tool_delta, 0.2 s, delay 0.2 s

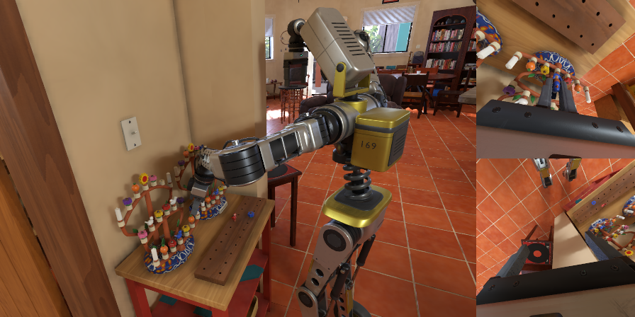R 240 127 1142, 0 100 0, -72 0 -69, 110. L -180 500 766, -34 94 3, -6 1 -100, 14. Base. Camera 1456, -2 38 92, 100 6 0

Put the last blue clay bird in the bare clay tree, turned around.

L461476482522500562497 B500500500
